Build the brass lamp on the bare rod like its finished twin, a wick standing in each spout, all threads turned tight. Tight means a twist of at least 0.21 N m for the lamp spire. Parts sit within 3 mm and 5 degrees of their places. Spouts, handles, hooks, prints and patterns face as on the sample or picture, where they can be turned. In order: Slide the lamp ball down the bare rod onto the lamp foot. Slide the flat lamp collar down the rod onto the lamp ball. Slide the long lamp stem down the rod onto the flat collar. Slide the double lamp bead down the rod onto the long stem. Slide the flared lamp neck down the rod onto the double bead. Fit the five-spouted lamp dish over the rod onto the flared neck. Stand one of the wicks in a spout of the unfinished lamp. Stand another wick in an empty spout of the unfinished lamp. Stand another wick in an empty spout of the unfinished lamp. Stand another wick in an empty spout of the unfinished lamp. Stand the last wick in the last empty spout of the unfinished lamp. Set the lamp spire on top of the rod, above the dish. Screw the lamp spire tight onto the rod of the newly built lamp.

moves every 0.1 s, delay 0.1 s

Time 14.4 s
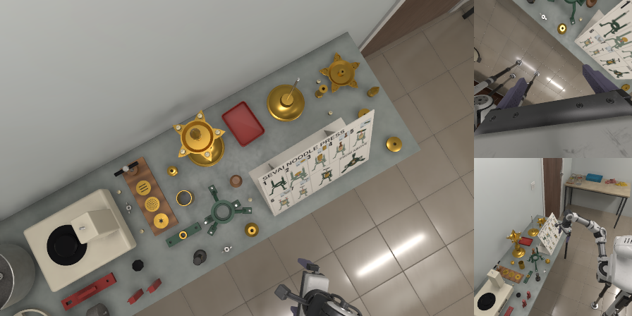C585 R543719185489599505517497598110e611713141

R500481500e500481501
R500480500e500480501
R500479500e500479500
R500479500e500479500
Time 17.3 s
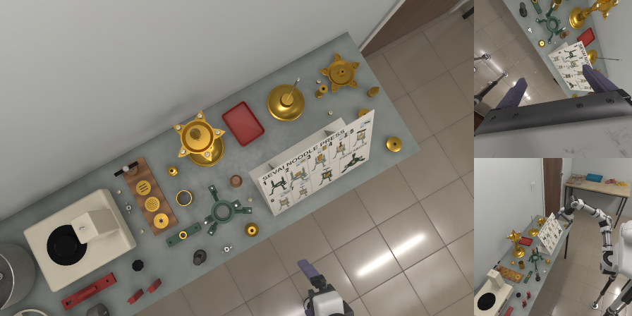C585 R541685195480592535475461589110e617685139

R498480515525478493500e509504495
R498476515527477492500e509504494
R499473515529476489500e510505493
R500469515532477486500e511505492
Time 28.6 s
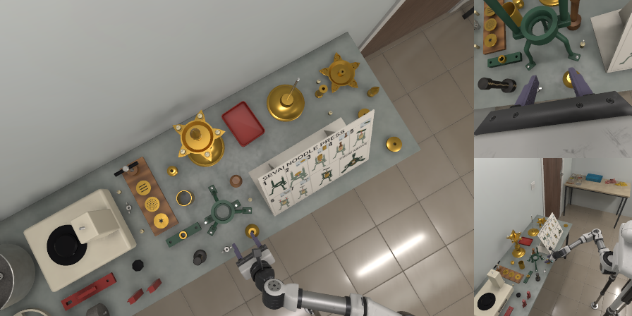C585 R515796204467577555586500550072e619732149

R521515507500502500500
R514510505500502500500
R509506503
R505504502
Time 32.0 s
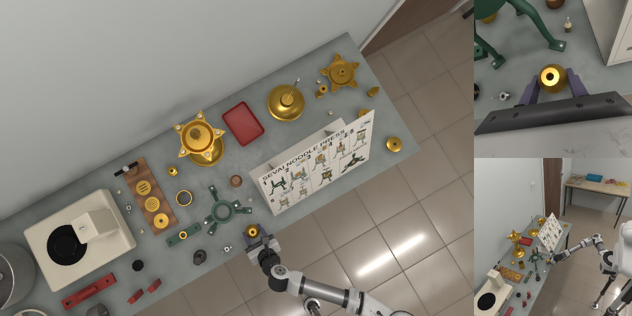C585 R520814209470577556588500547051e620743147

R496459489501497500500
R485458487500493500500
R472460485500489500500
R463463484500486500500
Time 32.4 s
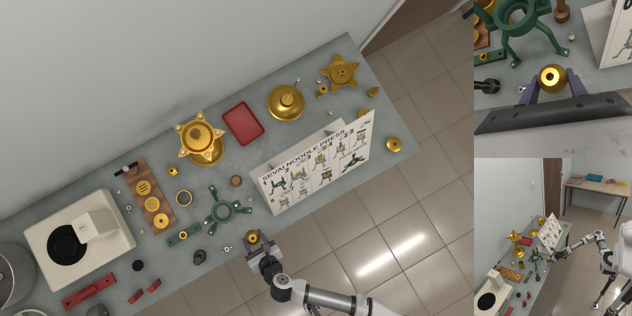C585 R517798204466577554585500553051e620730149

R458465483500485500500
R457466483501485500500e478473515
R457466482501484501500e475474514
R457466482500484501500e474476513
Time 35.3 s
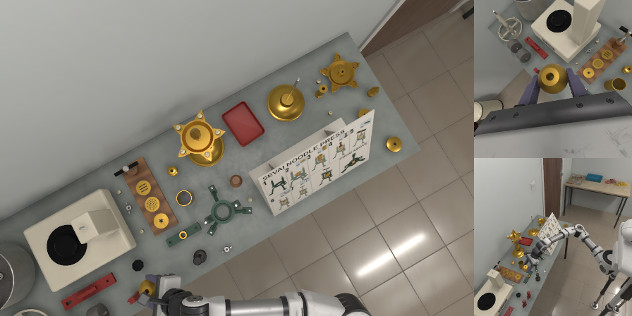C585 R444740180436577506509500600051e570705169

B505483499
B506481499
B506479499
B507477499
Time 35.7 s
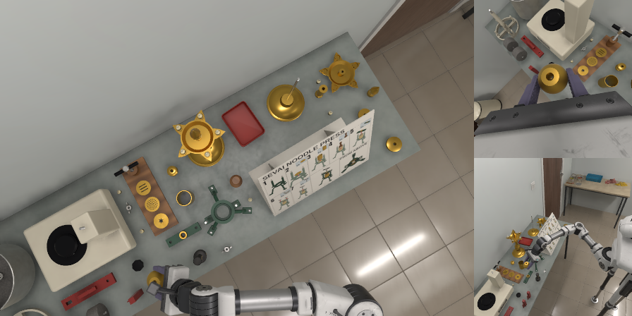C585 R450740187436577506509500600051e577705176

B508475499
R501499500 B508473499
B509471499
B509469499
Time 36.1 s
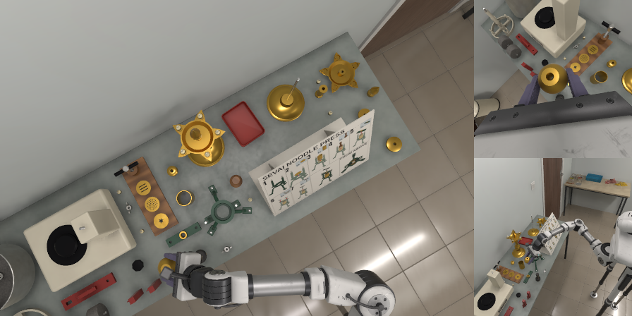C585 R458740196436577506509500600051e585705185

B510467498
B510465498
B511463498
B512462498
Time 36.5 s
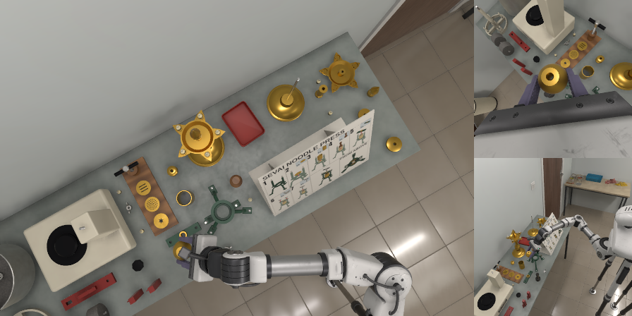C585 R469740208436577506510500600051e596705196

B512460498
B512459498
B512458498
B513457498
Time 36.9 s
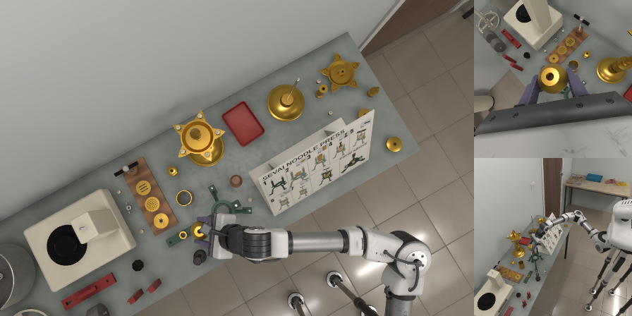C585 R480740220436577506510500599051e605705206

B514456498
B514455498
B514454498
B514453498
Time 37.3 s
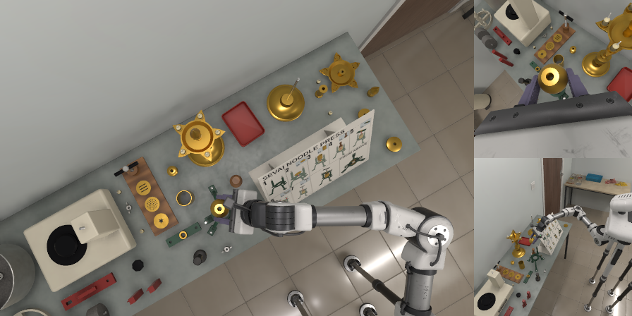C585 R496740237436577507511500599051e622705224

B514452498
B514452497
B514452497
B515452498
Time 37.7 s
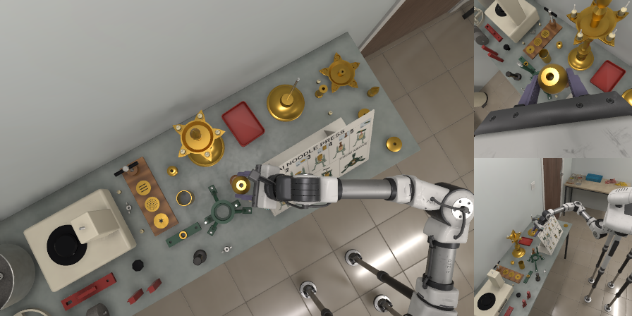C585 R511740254436577507512500599051e637705240

B515451498
B515451498
B514452498
B514452498
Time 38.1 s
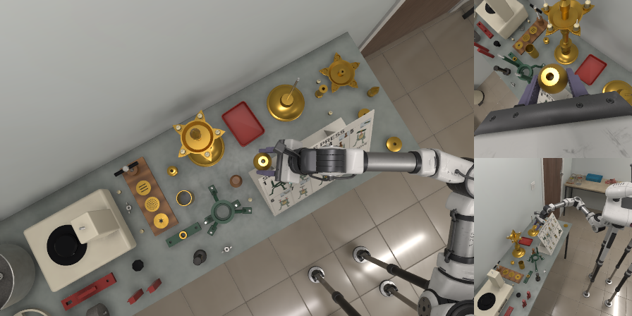C585 R526740270436577508512500599051e653705255

B514453497
B514453497
B514454498
B514454498
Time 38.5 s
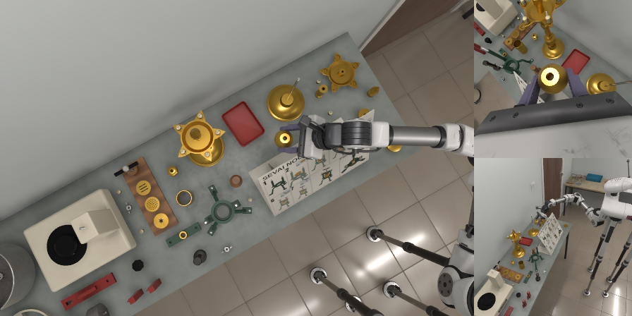C585 R542740286437577508513500599051e668705270

B514455498
B513456498
B512458498
B512459498
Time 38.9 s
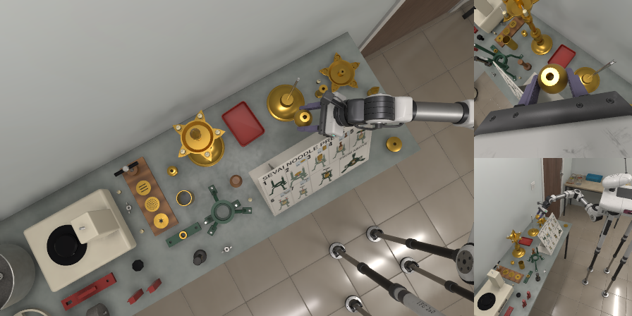C585 R554740299437577508514500599051e678705281

B512460498
B512461498
B511463498
B511465498
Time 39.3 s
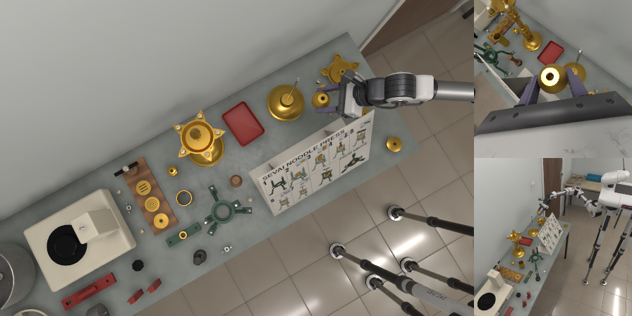C585 R568740314437577509514500599051e694705297

B510467499
B510468499
B509470499
B508472498
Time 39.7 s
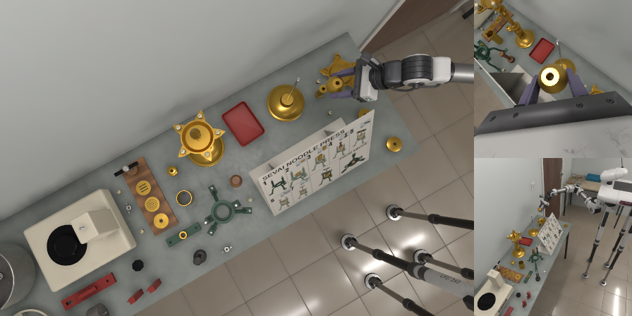C585 R579740324437577509515500599051e705705307

B507474498
B507476499
B507478499
B506481499
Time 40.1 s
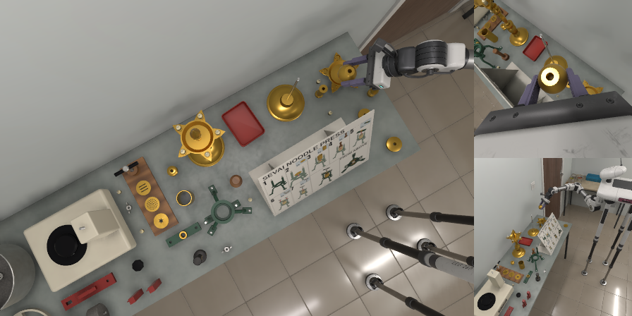C585 R587740332437577509515500599051e713705314

B505483499
B505485500
B504487500
B503490499
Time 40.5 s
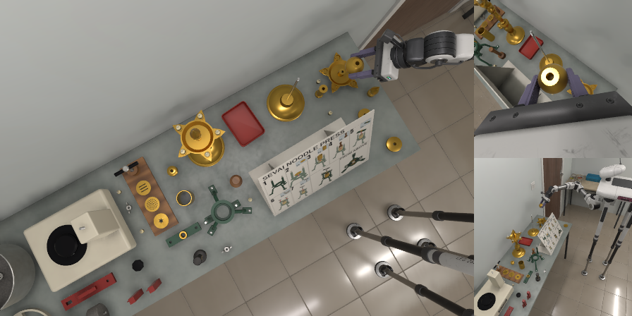C585 R592740338437577509515500599051e718705319

B502492499
B502495500
hold
hold
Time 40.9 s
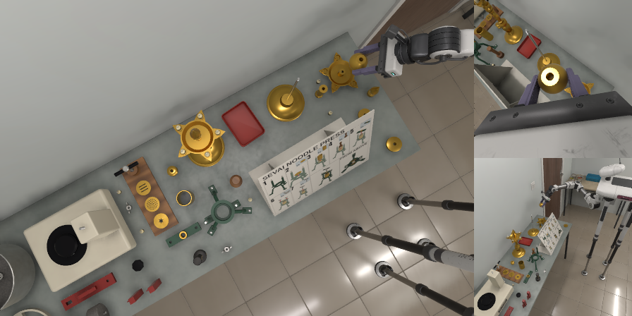C585 R594740340437577510515500599051e719705321

hold
hold
hold
hold
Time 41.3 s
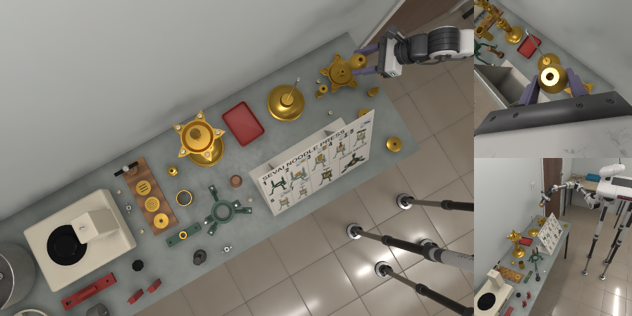C585 R594740339437577510515500599051e719705321

hold
R494499498500497500500
R485499495500494500500
R472499491500490500500
R463499489500487501500
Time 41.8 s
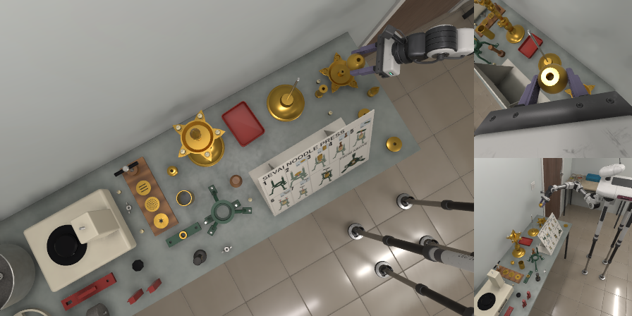C585 R591740339437577507511500599051e716706321

R459500488501485501500
R461500488501486500500
R469499491500489500500
R479499494500493500500
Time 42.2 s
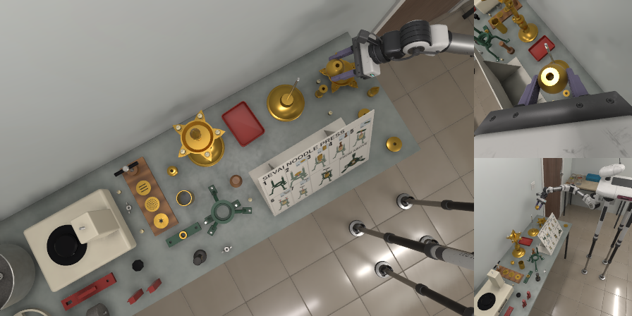C585 R573740334437577493489500599051e696711322

R488499497500496501500
R493498497500497501500
hold
hold
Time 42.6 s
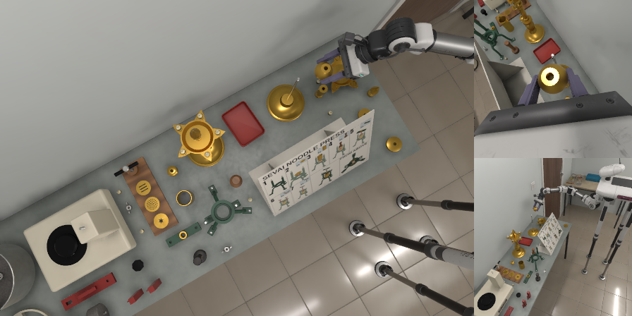C585 R568740332437577488482500598051e692712322

hold
hold
hold
R493500499
R484502498
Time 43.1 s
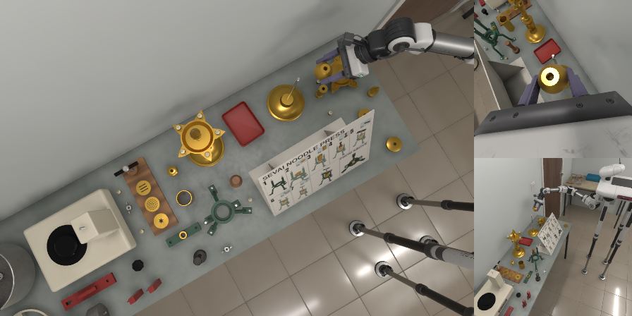C585 R567740332437577488482500598051e691712322

R474504496
R469505496
R471506497
R477507498
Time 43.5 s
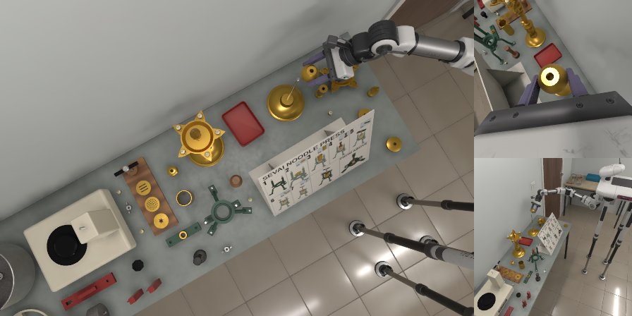C585 R555742331437577488482500598051e679713319

R487507499500500500500
R495507499
R500508500
R501510499
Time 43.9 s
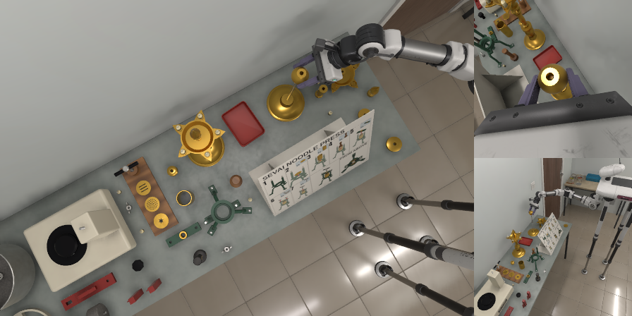C585 R552746331437577488482500598051e675715318

R501516500
R501524500
R500531500
R500535500
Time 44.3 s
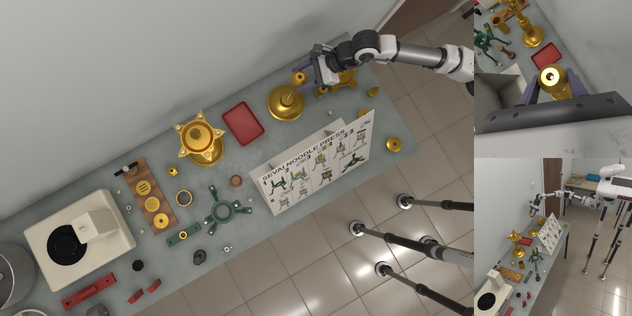C585 R552756331437577488482500598051e676720319

R500537500
R501537500
R501537500
R501537500500501500500
